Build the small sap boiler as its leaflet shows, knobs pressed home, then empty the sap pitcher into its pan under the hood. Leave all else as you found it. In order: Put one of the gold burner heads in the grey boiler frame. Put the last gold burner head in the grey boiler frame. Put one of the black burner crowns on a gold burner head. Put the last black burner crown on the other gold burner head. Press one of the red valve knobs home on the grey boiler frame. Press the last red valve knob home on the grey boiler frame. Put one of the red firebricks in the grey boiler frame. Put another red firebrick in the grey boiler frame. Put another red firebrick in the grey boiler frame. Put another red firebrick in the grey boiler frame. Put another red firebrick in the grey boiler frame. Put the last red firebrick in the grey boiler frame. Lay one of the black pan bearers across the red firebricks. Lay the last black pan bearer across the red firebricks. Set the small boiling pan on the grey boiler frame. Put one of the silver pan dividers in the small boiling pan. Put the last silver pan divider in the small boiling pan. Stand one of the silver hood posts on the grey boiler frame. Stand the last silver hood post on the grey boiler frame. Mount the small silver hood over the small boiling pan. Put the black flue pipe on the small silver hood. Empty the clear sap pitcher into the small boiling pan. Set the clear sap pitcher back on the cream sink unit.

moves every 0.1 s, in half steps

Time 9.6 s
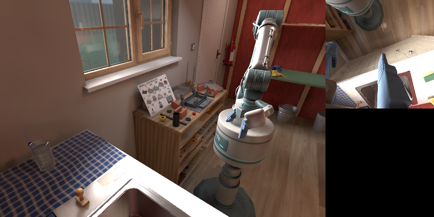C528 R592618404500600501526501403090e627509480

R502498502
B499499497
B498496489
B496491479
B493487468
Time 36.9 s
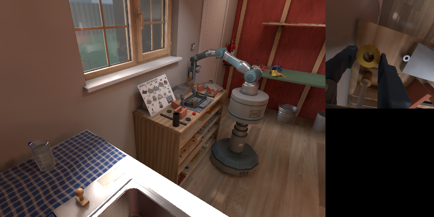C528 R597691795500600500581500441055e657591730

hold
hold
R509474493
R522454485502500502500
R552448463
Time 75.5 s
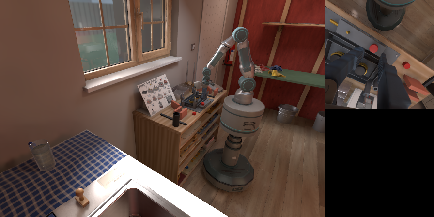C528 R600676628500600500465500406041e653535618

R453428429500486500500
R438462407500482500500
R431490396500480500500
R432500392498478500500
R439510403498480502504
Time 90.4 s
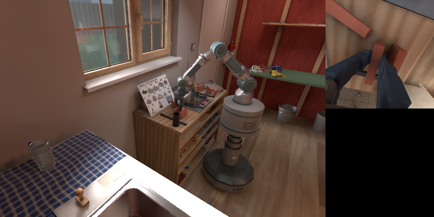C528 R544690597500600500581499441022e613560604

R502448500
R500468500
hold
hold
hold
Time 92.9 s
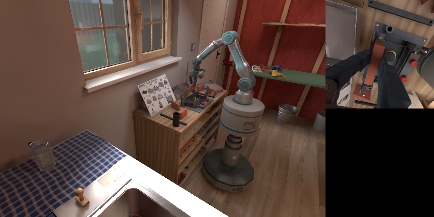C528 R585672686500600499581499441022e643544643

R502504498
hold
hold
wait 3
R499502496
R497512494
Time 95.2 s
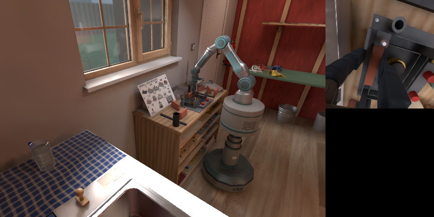C528 R585694686500600499581500441034e632554651

R503496496
R505492495
R507480495
R505460497
R504434501
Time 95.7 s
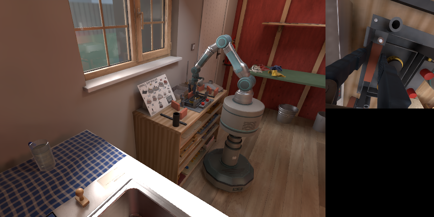C528 R586690685500600499581500441034e635552649

R504406503
R515396520500502500500
R536404547500506498500
R556434578500510498505
R569468598500512500500
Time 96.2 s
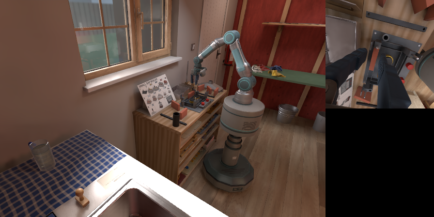C528 R592667695500600499578500438034e648543645

R574492607500514500504
R576498607502514498500
R578498608502514498500
R578498608502514498500
R573504603502514498503
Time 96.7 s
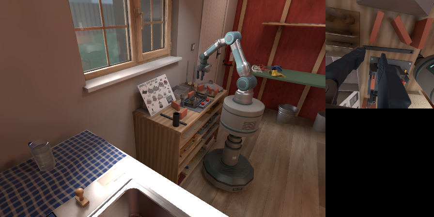C528 R612666724499600499570500428038e655547659

R565514590502512498500
R550530565502510498500
R529550538
R512560516
R504558503
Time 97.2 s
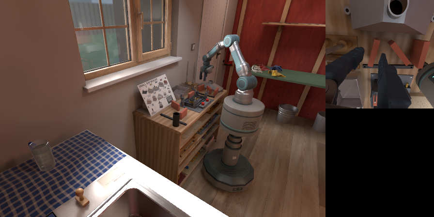C528 R623676739500600499565499424041e656554671

R502544498
R502526498
R502512498
hold
hold
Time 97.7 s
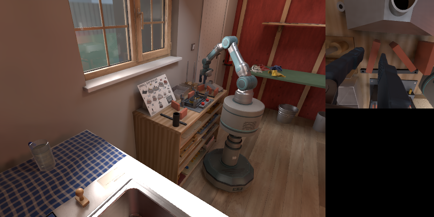C528 R623683739500600500565500424041e655557673

hold
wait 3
R496514497
R492530499
R494540501
R498542500
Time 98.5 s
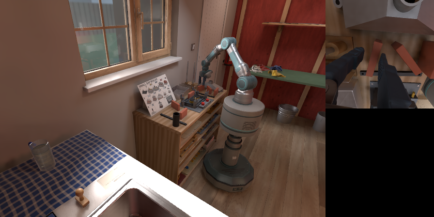C528 R621689740501600500564500424041e653560676

R498536500502500502500
R498526500
R500510500
hold
hold
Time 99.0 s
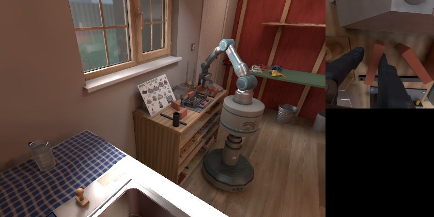C528 R621695740500600500564500424041e652563679

R502498498500500500460
hold
hold
hold
hold
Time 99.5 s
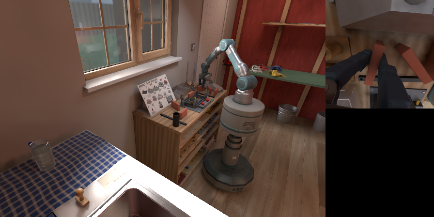C528 R621695740500600500565500424022e652564679

hold
R502484498
R502460498
R500442498
R500440498
R502456500
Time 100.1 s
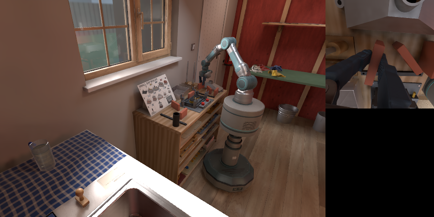C528 R621686740500600500565500424022e653559675

R502478500
hold
hold
R502472498
R501442494
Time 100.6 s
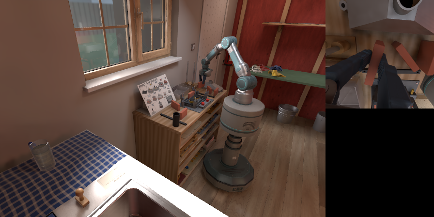C528 R621682740500600500565500424022e654557673

R501412480
R499400462500498500500
R495408431500494500500
R491430400500490500500
R490458380500488500500
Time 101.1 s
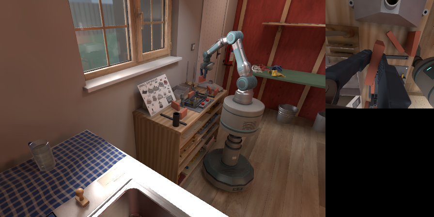C528 R619661726500600501568501426022e659544656

R489480371498488500500
R490494369498488502500
R490498369498488502500
R490498367498488500500
R490498367496488499500
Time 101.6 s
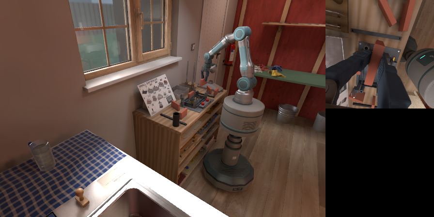C528 R616659691500600502576501434022e665534634

R491498372496488501500
R492504384498490502500
R493524416498494502500
R495544451498496502500
R499554478
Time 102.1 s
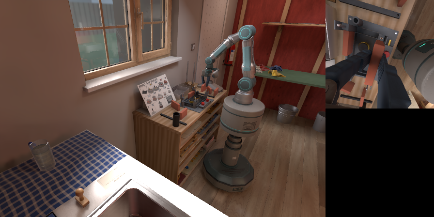C528 R613664666500600501580501440022e667532625

R501548492
R503532496
R502516498
R502504498
hold
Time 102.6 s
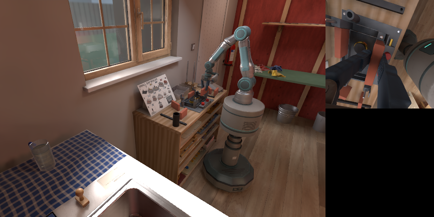C528 R613673665500600501580501441022e661534629

hold
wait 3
R503504496498500498500
R503514496
R500524498498500500500
R502532498
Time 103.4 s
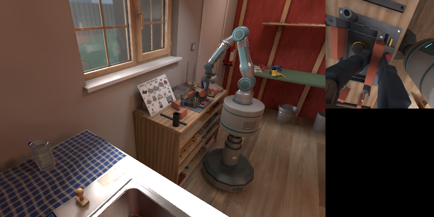C528 R613676665501600499580499441022e658535631

R502540498
R502542498
R502542498
R502542498
R502540498
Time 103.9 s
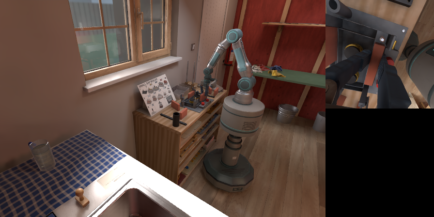C528 R613689665501600499580499441022e649540638

R502534498
R502518498
hold
hold
R502500498500500498514
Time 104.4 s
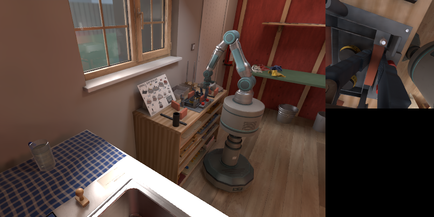C528 R613694665501600500580499441022e645543641

R502500498500500500512
R502502498500500500500
R502500498
hold
R505494497
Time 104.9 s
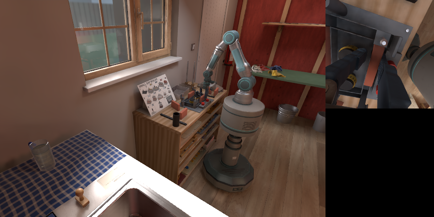C528 R613694665501600499580499441034e645543641

R505488495
R505470495
R505448497
R504420501
R505402505500502500500
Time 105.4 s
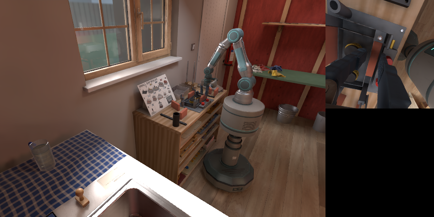C528 R614684665501600500581499441034e653538635

R510408517500512500500
R514428530500526500500
R515454536498544498500
R515474540500560498505
R518486545500566500500
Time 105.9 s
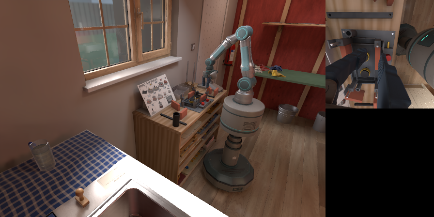C528 R617667673501600499558499419034e664533629

R522492547500566500500
R522496549502566500500
R521498551502566500500
R523498552502566500500
R523496552502568500500
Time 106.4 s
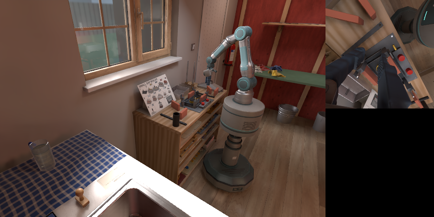C528 R622666687500600499499499400039e665535635

R523496552502566500500
R523498554502566498500
R523498554500566498500
R523498552500566500500
R523498552502566500500
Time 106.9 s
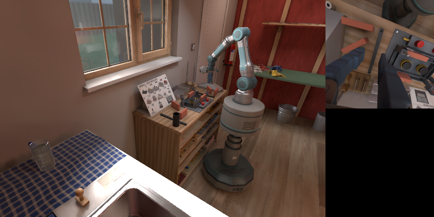C528 R628666701500600498439499420039e665537643

R521496551504566501504
R521498551502566500500
R521500551502566498500
R520506545502564498500
R517516537502558500500
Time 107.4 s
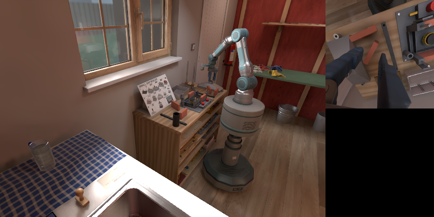C528 R633667716500600499404500471043e665540651

R513538524502536500500
R508554517
R503558506
R502550500502500500503
R503532496500500500503
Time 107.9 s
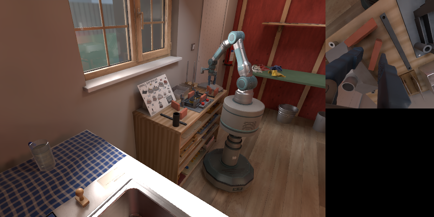C528 R635681720500600499401500487043e662546661

R502516498500498500503
R500506498502500500495
hold
R502498498500500500500
hold
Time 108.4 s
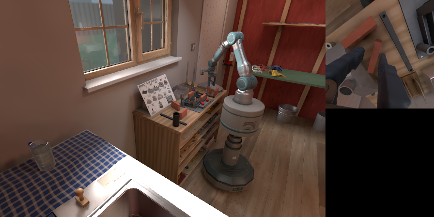C528 R635683720501600500401501487040e661547663

hold
hold
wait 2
R500514500502498502500
R500530500
R502540500
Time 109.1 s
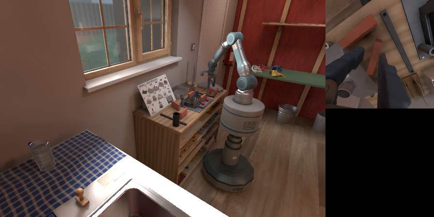C528 R635687720500600500401500486040e661549665

R502540498
R504534499
R506524499
R504512499
hold
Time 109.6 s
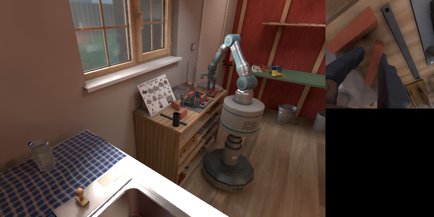C528 R635695720500600500401500486040e659553670

hold
R502496498500500500460
hold
hold
R502498500
hold
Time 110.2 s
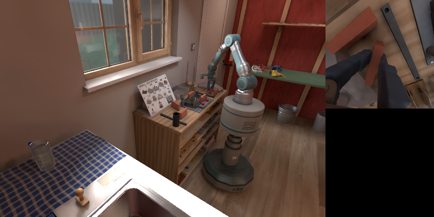C528 R635695720500600500401500486022e659553670

hold
R502494498
R502474498
R502450498
R502442498
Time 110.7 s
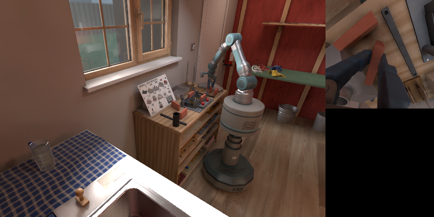C528 R635689720500600500401500486022e660550667

R502448498
R502468498
R502486498
hold
hold
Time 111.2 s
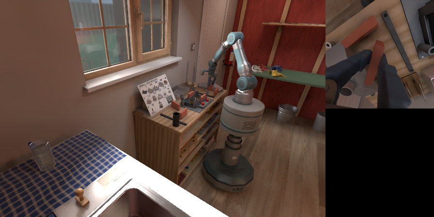C528 R636684720500600500401500486022e662547663

R500472498
R499446496502500500500
R491418489
R479404477500502500500
R451408459500512500500
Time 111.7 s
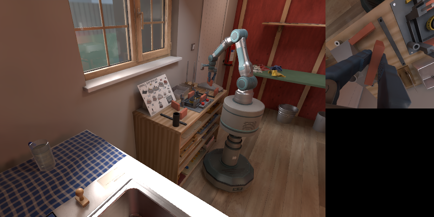C528 R632666717500600500401500488022e665541653

R427426440500522500500
R413454428500528500500
R406478423500530502500
R402492420500530502500
R402496418498528502500
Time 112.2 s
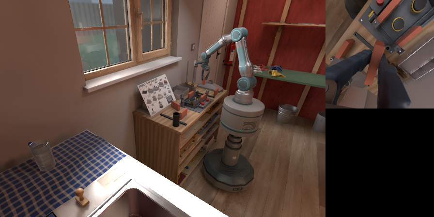C528 R607658698501600501401500515022e660537641

R402498416498528502500
R402498416500528502500
R402498416500528502500
R402496418500528502500
R402498418500528502500
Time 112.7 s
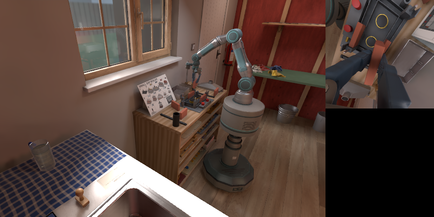C528 R580658676501600501408500540022e648539635

R404498418500528502500
R410500423498526502500
R419504430498524502500
R442526450500518502500
R468548471
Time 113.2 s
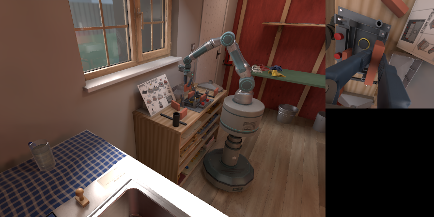C528 R560663659500600501419500558022e635545630

R487552488500502502500
R499544496
R502530498
R502516498
R504504499
